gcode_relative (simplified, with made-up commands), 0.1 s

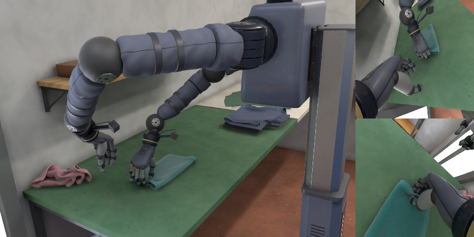R 492 111 16, -1 -8 -100, 3 100 -8, 13, tips 16 38 120, 20 64 123, 4 69 124, -12 70 122, -28 71 109. L 507 292 162, 0 0 -100, -32 95 0, 42, tips 15 -18 124, 21 -75 126, 4 -76 125, -12 -76 122, -27 -78 109. Base. Camera -252 993 647, 53 -79 -32, -84 -54 -5

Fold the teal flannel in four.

T1 G91 G1 X0.0 Y-1.0 Z0.5 A0.0 B0.0 C0.0 S0.0
T1 M100 (thumb) -0.1 2.7 -1.7
T1 M100 (index) 0.4 -2.2 -1.4
T1 M100 (middle) 0.0 -3.0 -0.9
T1 M100 (ring) 0.0 -1.3 0.0
T1 M100 (little) 0.0 -2.2 0.0
T2 G91 G1 X0.0 Y0.0 Z0.0 A0.0 B0.0 C0.0 S42.5
